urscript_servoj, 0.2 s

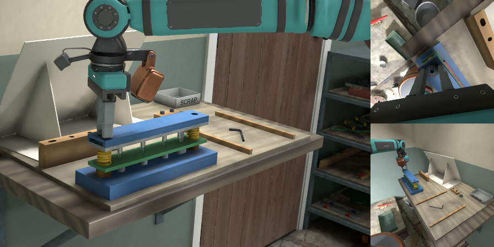R joints -67 5 91 0 84 157, 315 596 141, 0 0 -100, 100 0 0, 28. Base. Camera -734 896 493, 87 -39 -29, -39 -92 7
servoj([-1.1679, 0.0837, 1.5906, -0.0010, 1.4612, 2.7364])
rq_move(189)
set_base([0.000, 0.000, 0.0000])

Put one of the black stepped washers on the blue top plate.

servoj([-1.1682, 0.0859, 1.5904, -0.0004, 1.4612, 2.7378])
rq_move(254)
